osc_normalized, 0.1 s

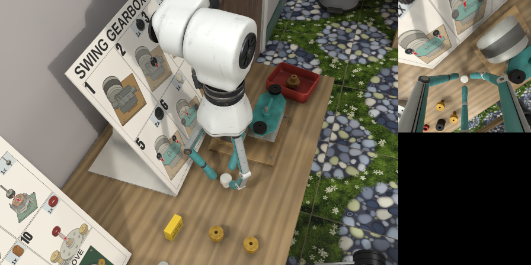R 469 -4 36, 0 -1 -100, -97 -22 0, 32, tips 0 -23 200, 20 11 200, -19 11 200. Camera 371 425 648, 21 -63 -75, -97 -24 -6

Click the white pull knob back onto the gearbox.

[0.000, 0.000, 0.000, 0.000, 0.000, 0.000, 0.63, 0.000, 0.000, 0.000, 0.000, 0.000, 0.000, 0.000, 0.000, 0.000]
